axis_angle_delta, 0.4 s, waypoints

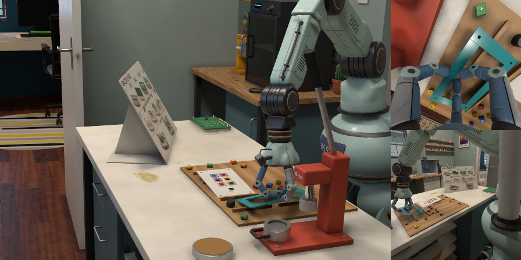R 436 362 39, 0 15 -99, 2 -99 -15, 19, tips 0 -22 132, 13 7 130, -12 10 133. Base. Camera 1094 1587 590, -32 -91 -26, -95 32 2

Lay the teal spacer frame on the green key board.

position: -1.1 -5.4 2.5; rotation: -0.29 0.96 0.01 0.5; gripper: 1.3; thumb: 0.0 0.4 -0.2; index: 0.0 0.0 0.0; middle: 0.2 -0.7 -0.3
